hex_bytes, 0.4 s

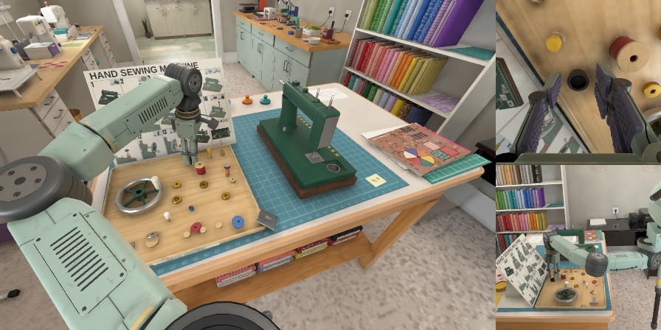R -181 439 520, -9 100 0, -6 0 -100, 43. Base. Head -17 43. Camera 481, 0 68 73, 100 0 0

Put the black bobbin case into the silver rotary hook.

80D800836800800800C35800800800800800
